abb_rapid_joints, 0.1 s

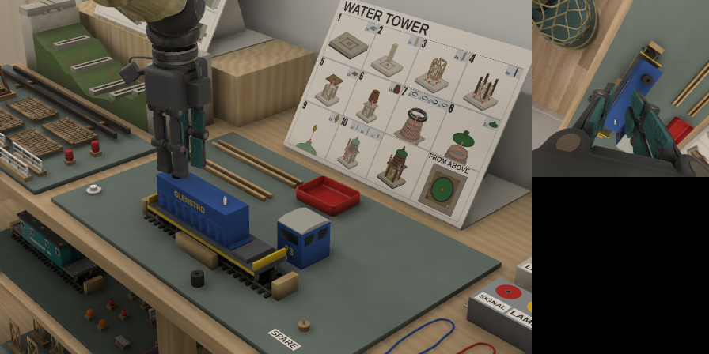R joints 148 0 43 96 -25 -62 104, 657 131 161, 0 -1 -100, 80 60 0, 28. Torso joints 439. Camera 393 -1005 734, 29 84 -46, 94 -33 -1
MoveAbsJ [147.7,0.2,43.4,96.4,-25.1,-61.8,104.4], vmax, fine, tool0;
g_MoveTo 28.3;
Set_torso [439.1];

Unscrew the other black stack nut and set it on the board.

MoveAbsJ [150.5,-6.5,39.1,93.4,-15.8,-60.4,125.6], vmax, fine, tool0;
